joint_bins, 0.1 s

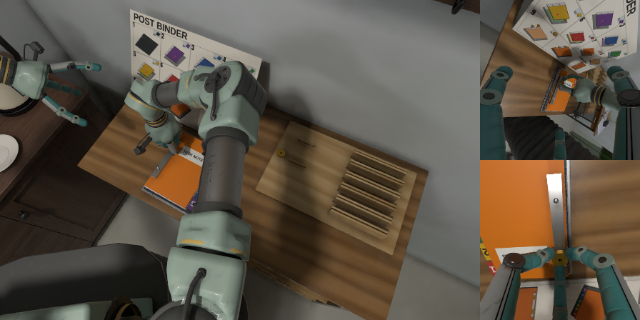R joints 88 19 -122 82 -106 68 -155, 529 -118 58, -1 -2 -100, 94 33 -2, 19, tips 0 -17 146, 15 9 146, -15 9 146. L joints 75 29 -73 67 -91 80 -58, 619 65 234, 2 -71 -71, 42 -64 65, 142, tips 0 82 147, 71 -41 147, -71 -41 147. Torso joints 489. Base. Camera 99 -289 866, 40 -3 -92, -14 -99 -3

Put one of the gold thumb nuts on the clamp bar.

127 128 128 128 128 128 128 6 128 128 128 128 128 128 128 128 128 128 128 128 128 128 128 128 255 128 128 128 128 128 128 128 128 128 128 128 128 128
